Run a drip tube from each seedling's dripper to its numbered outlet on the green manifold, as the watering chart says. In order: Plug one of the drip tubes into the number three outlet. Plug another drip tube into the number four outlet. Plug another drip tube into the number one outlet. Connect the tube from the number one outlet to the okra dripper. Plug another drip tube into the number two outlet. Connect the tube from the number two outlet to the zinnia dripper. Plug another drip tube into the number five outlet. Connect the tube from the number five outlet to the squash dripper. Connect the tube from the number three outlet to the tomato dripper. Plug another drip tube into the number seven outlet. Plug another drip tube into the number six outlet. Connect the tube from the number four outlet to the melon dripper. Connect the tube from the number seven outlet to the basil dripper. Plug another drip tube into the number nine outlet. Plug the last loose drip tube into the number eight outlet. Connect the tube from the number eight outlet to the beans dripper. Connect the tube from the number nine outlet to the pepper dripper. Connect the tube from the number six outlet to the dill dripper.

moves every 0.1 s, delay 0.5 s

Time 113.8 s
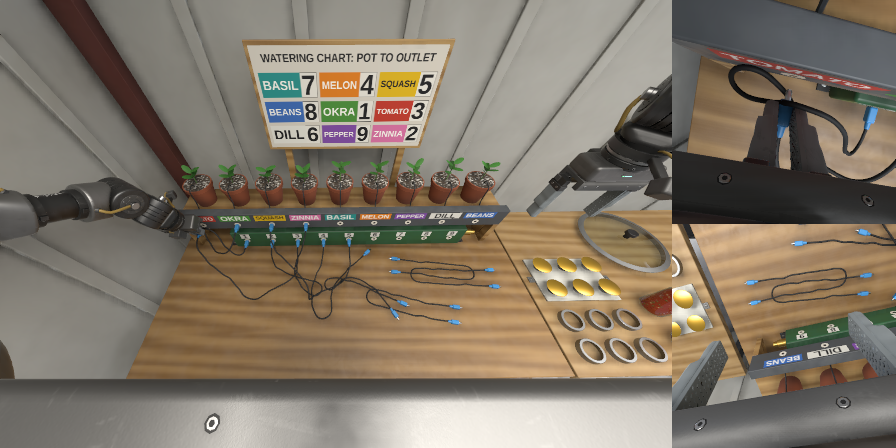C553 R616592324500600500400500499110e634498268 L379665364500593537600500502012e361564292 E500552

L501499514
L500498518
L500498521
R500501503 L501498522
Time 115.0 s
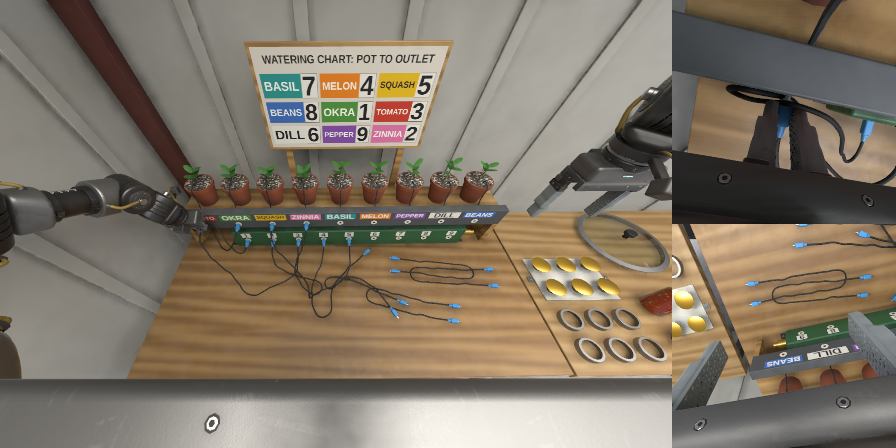C552 R616591324500600501400500499110e633499270 L379665371500592538600500502012e364565298 E500552

R498502506 L500499505
R499501504 L500499501504501500510
L501498501503500500508
R500500501 L500499501
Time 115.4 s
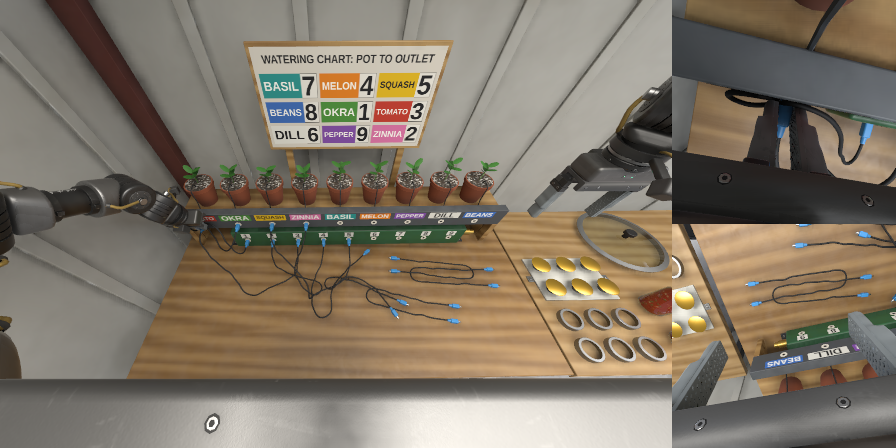C553 R616591324500600500400500499110e634499270 L378665371499592539600500502012e364565297 E500552

L498499501
R499500501
hold
L499500500
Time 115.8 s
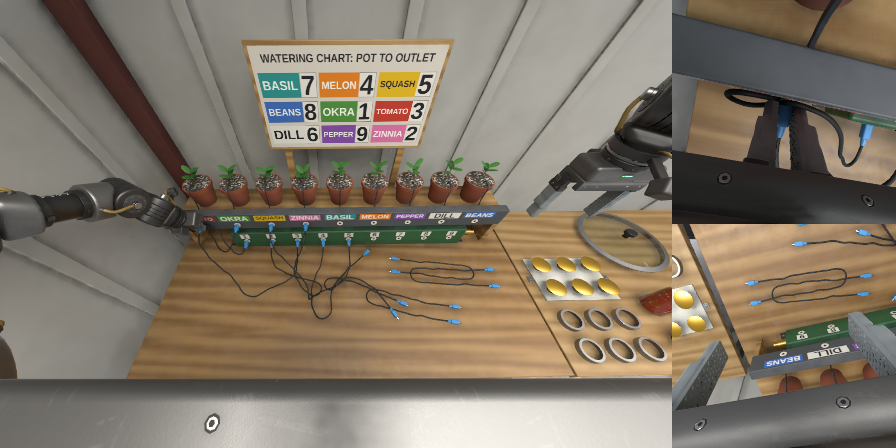C553 R616592324500600500400500499110e634498268 L378665369499591541600500502012e362565293 E500552

L499501499
L499503497
R501500499 L500505497
L501505496
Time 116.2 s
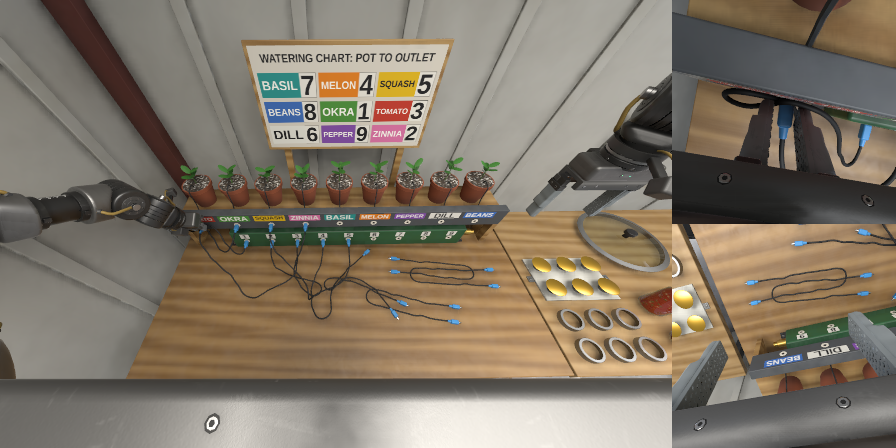C553 R616592324500600500400500499110e633498268 L378665369499590543600500502020e361565292 E500552

hold
L500503498
hold
L500501500499500500479
